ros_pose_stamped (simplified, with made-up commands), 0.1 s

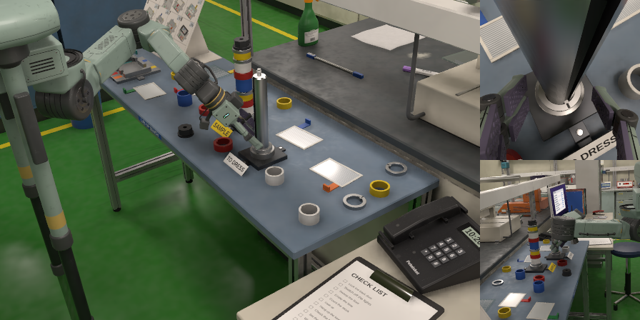R 646 -234 70, 55 -29 -78, -46 -89 0, 72. Base. Camera -83 -1357 843, 44 72 -53, 84 -55 -6
pose: {position: {x: 0.6457, y: -0.2339, z: 0.0703}, orientation: {x: 0.916, y: -0.225, z: 0.322, w: 0.080}}
gripper: {position: 0.0716}
base: {forward: 0.0000, left: 0.0000, turn_left: 0.000}

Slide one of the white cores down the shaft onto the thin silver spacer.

pose: {position: {x: 0.6184, y: -0.2253, z: 0.0973}, orientation: {x: 0.938, y: -0.232, z: 0.252, w: 0.060}}
